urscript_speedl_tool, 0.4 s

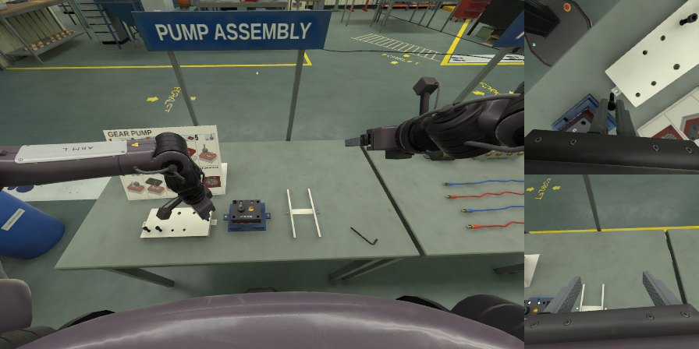R 280 308 357, -8 71 70, 99 0 12, 92. L -195 549 263, -1 100 0, -73 0 68, 11. Base. Camera 676, 0 78 62, 100 0 0

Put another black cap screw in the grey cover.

speedl(in_tool([0.000, 0.002, 0.000, 0.00, 0.00, 0.00]), a=5) # right
rq_move(42) # right
speedl(in_tool([-0.168, -0.151, -0.038, 0.00, 0.00, -0.46]), a=5) # left
rq_move(255) # left
set_base([0.000, 0.000, 0.000])
